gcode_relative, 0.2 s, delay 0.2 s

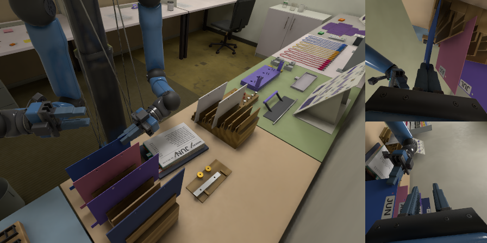R 385 -266 270, 54 84 0, 0 0 100, 32. L 433 -185 151, 0 -97 -26, 100 2 -6, 5. Base. Camera 869 -364 656, -50 53 -68, 70 72 5

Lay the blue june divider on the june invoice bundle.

T2 G91 G1 X2.1 Y8.3 Z43.0 A0.0 B0.0 C0.0 S0.2
